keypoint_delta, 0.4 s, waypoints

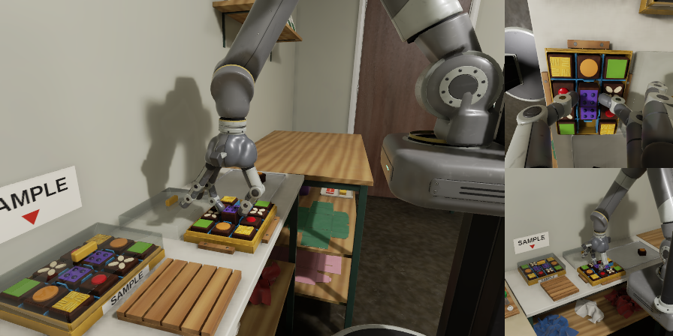R -50 273 618, -4 100 1, -94 -4 33, 34, tips 0 -30 175, 30 108 170, 0 27 178, -30 105 171. Camera 336, 0 28 96, 100 0 0

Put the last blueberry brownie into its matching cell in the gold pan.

R500503500505499498494499502t500497500i500501500m500503500r500501500
